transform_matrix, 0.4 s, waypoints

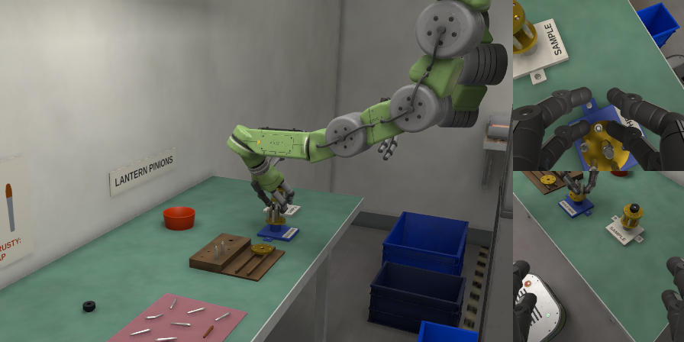R 321 -317 1017, 52 53 -68, 76 -64 8, 126, tips 18 -74 147, 18 74 147, -18 74 147, -18 -74 147. L 510 -37 882, -25 -53 -81, -91 42 0, 14, tips 18 15 146, 18 -14 146, -18 -16 146, -18 16 146. Base. Camera 4 1413 1407, 36 -89 -27, -92 -38 2
right matrix: 0.392 0.762 0.515 0.321 0.559 -0.642 0.525 -0.317 0.731 0.082 -0.678 1.017; gripper: 0.126; thumb: 0.018 -0.074 0.147; index: 0.018 0.074 0.147; middle: -0.018 0.074 0.147; ring: -0.018 -0.074 0.147
left matrix: -0.343 -0.906 -0.249 0.510 -0.736 0.424 -0.528 -0.037 0.584 0.002 -0.812 0.882; gripper: 0.014; thumb: 0.018 0.015 0.146; index: 0.018 -0.014 0.146; middle: -0.018 -0.016 0.146; ring: -0.018 0.016 0.146
base: 0.000 0.000 0.000

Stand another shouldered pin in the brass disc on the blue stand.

right matrix: 0.391 0.762 0.516 0.321 0.559 -0.642 0.524 -0.317 0.731 0.084 -0.677 1.017
left matrix: -0.339 -0.908 -0.246 0.510 -0.738 0.419 -0.529 -0.037 0.584 0.002 -0.812 0.905; gripper: 0.015; thumb: 0.018 0.016 0.146; index: 0.018 -0.016 0.147; middle: -0.018 -0.017 0.146
